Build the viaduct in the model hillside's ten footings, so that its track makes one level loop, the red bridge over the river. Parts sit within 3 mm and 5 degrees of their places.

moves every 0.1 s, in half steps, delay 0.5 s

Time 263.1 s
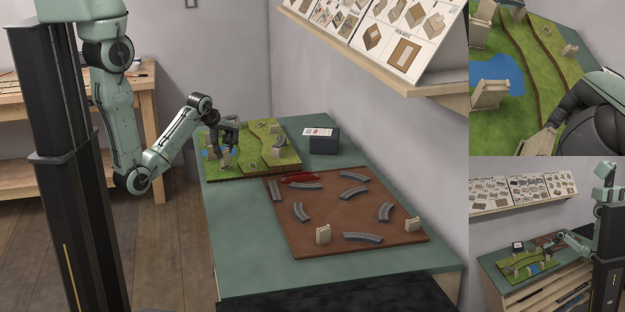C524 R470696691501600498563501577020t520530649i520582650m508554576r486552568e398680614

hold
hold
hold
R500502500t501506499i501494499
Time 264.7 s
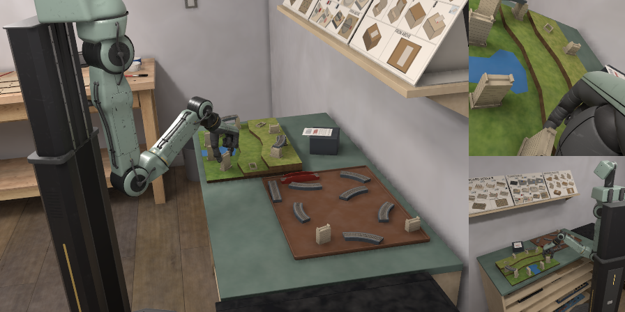C524 R470699691502600499563500577028t520524649i520588650m508554578r486551569e397680613

R561496414500510500500
R560502412498510501500i499500500m500500502
R560504412498510501500m500500501
R560506412498510501500
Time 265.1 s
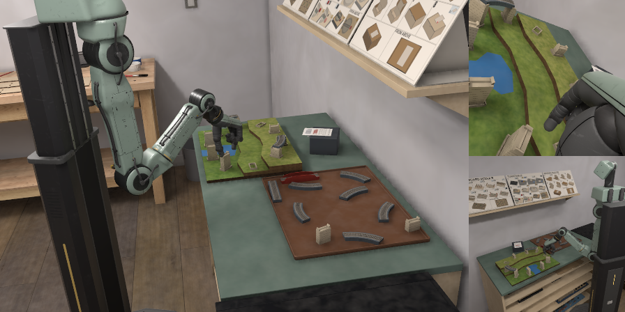C524 R476690683502600500566499575030t520522649i520591650m508553587r486549577e400680615

R560506412498510501500
R558506411497510499500
R556506411497510499500
R556506411497510499500
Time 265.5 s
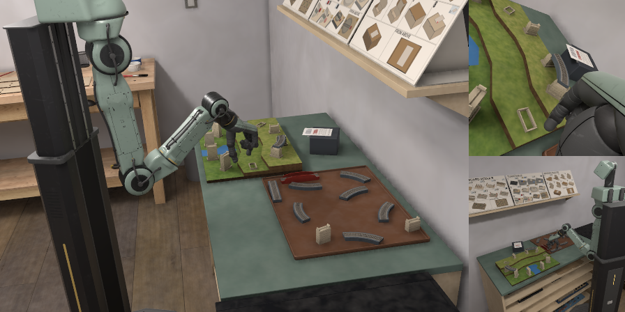C524 R490690663501600500571499570030t520522649i519591650m508553589r486548579e403680615

R555506409498510501500
R555504407500510500500
R553504408499510498500
R551506409497510499500
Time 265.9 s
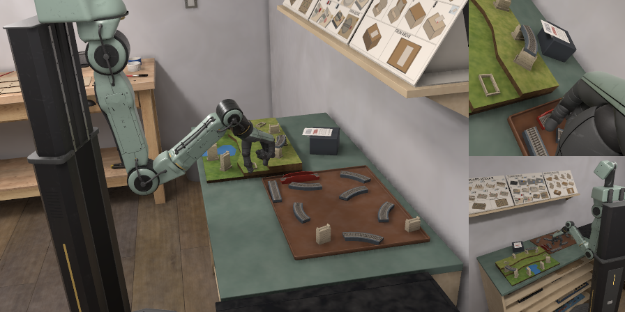C524 R503691643501600500576499565030t520522649i519591650m508553589r486548579e409679614

R550506407498510501500
R550504407498510501500
R550504407497510499500
R548504405497510499500
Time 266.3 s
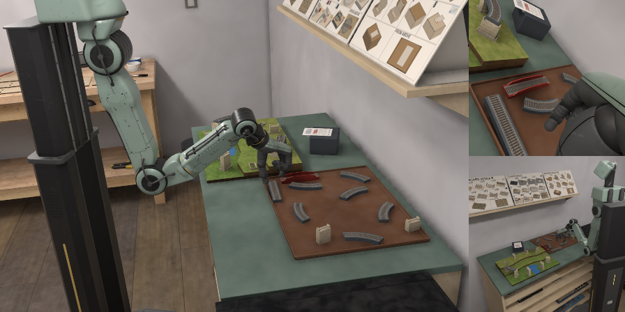C524 R515693623501600501581499559030t520522649i519591650m508553589r486548579e418677610

R546504406499510498500
R546506406499510498500
R544506405498510501500
R539504410498508501500
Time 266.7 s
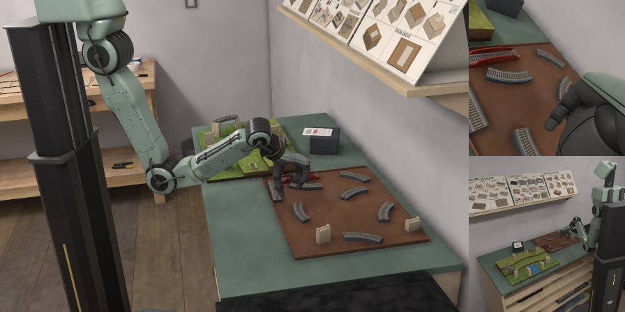C524 R526694602500600500585500553030t520522649i519591650m508553589r486548579e429674603

R536504420497508499500
R528506437497506499500
R520508456499504498500
R510504478499504498500
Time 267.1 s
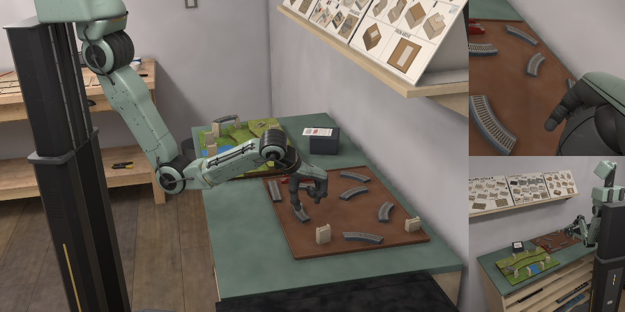C524 R536695580500600501589500547030t520522649i519591650m508553589r486548579e439669594

R503502495
hold
hold
hold
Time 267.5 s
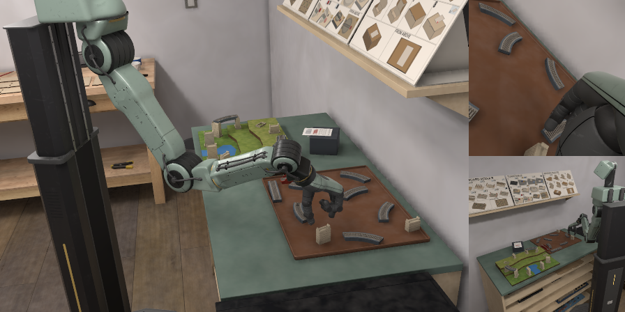C524 R543697565500600501590500543030t520522649i519591650m508553589r486548579e445664586

R500526500
R500548500
R499542503498500501500
R501524502
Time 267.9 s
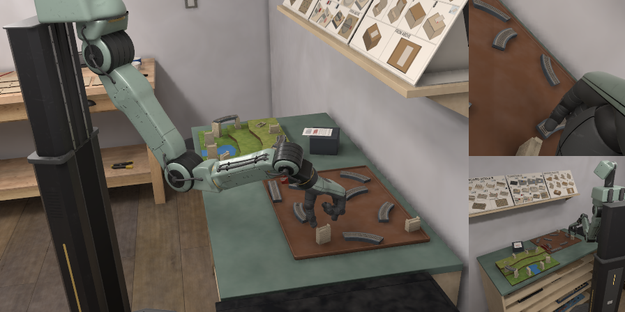C524 R543697565500600500591500542030t520522649i519591650m508553589r486548579e445664586

R500512500
hold
hold
hold
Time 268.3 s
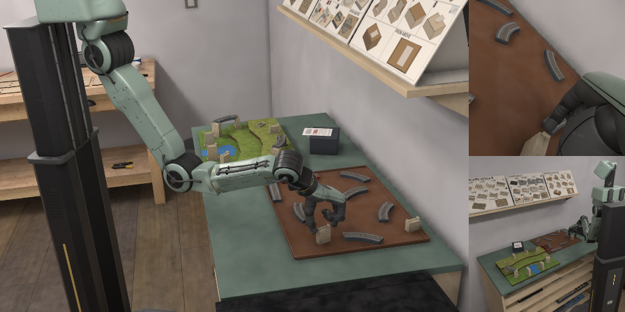C524 R543704565500600500591500542030t520522649i519591650m508553589r486548579e444665587

Rt500504500i500497500
Rt500505500i500495500
Rt500505500
Rt500504500i501495500
Rt500504500i501495500
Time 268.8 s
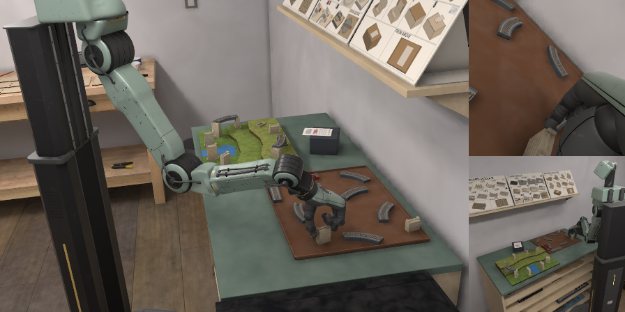C524 R543706565500600499591500542030t520522649i519591650m508553589r486548579e443665588

Rt500504500
Rt499500500i500499500
Rt500504499i500495499m500500499r500500499
Rt501509498i501490498m500500496r500500497
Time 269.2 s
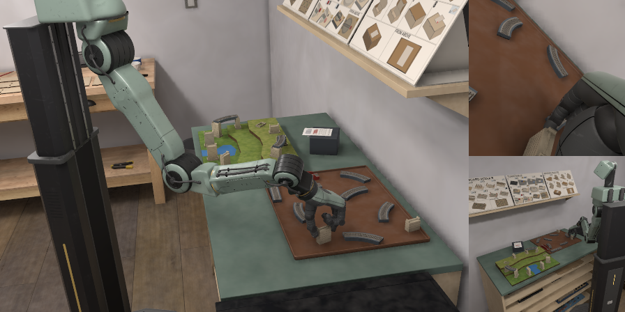C524 R543706565500600499591500542023t520527649i520586650m508553589r486548579e443665588

Rt501513497i501488497r500500496
Rm500500496
Rt501513497i502488497m500500496r500500497
Rm500500496r500500497
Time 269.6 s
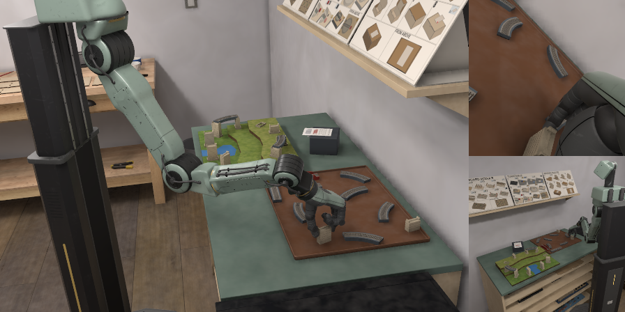C524 R543706565500600499591500542021t519528649i520584650m508553589r486548579e443665588

Rm500500496r500500497
Rm500500496r500501497
R500488506500498500500m500500496r500501497
R497470516500496500500
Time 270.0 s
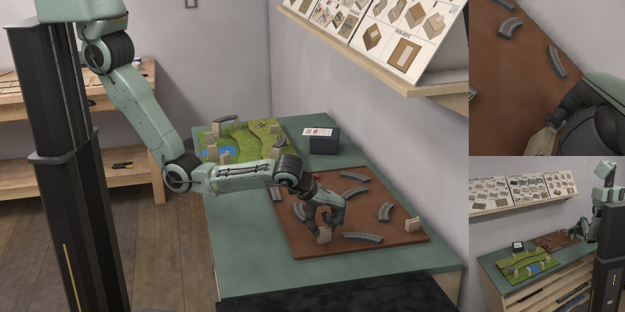C524 R543706565500600499591500542018t520530648i520583650m508553584r486548575e443665588

R489462539500490500500m500501497r500501497
R480470569500480500500
R473480588500474500500
R470486597501472502500r500502499
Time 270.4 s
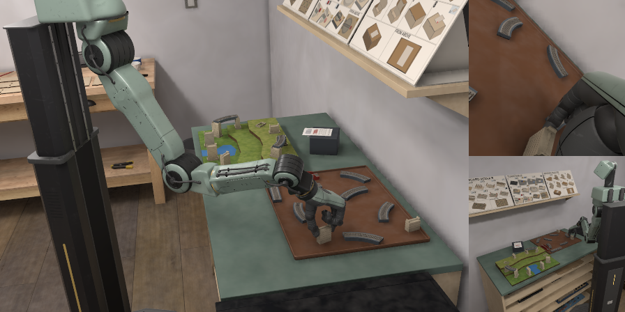C524 R543705565500600499591500542018t520530648i521583650m508553579r486549571e443665588

R468488598503472501500
R468490598503472501500
R468492598501472502500
R466492599501470502500
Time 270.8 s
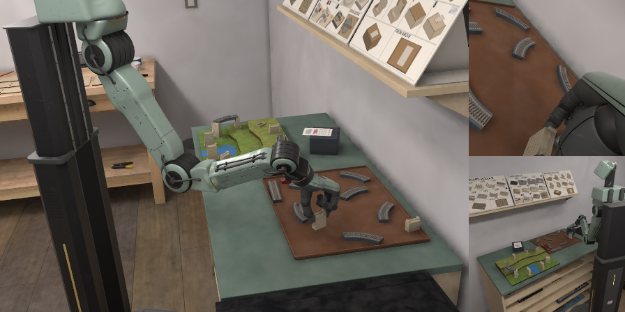C524 R539698579501600499584500554019t520530648i521583650m508554576r486550568e441667592

R463494597503470501500
R463492597502472499500
R463492597502472499500
R463492595503472501500
